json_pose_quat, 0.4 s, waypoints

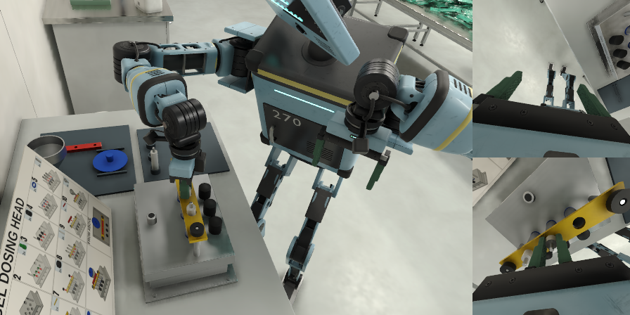R 490 -139 982, 1 1 -100, -90 -43 -1, 20. L 360 176 1122, -1 0 -100, 0 -100 0, 110. Base. Camera 964 227 1612, -67 -34 -65, -51 85 8
{"right": {"position": [0.490, -0.139, 0.982], "rotation": [0.008, -0.845, 0.534, 0.002], "gripper": 0.020}, "left": {"position": [0.360, 0.176, 1.122], "rotation": [0.001, -1.000, -0.001, 0.004], "gripper": 0.110}, "base": [0.000, 0.000, 0.000]}

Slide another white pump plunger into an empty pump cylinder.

{"right": {"position": [0.490, -0.142, 0.976], "rotation": [0.006, -0.845, 0.535, 0.002], "gripper": 0.012}, "left": {"position": [0.361, 0.175, 1.122]}}
